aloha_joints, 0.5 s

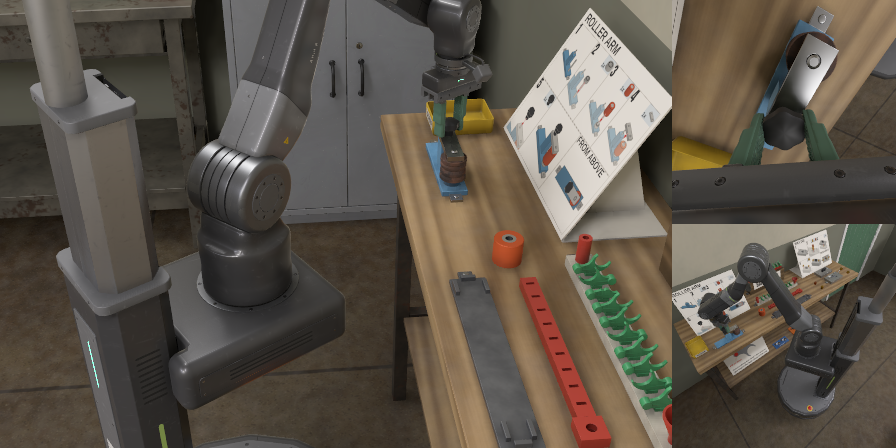R joints -17 40 83 0 57 108, 573 88 100, 0 0 -100, -100 1 0, 36. Torso joints 473. Base. Camera -466 -988 888, 48 67 -56, 81 -59 -2
[-0.296, 0.706, 1.443, -0.002, 0.994, 1.882, 0.33, 0.473, 0.000, 0.000, 0.000]

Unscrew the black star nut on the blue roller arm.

[-0.298, 0.702, 1.449, -0.004, 0.989, 0.821, 0.24, 0.473, 0.000, 0.000, 0.000]
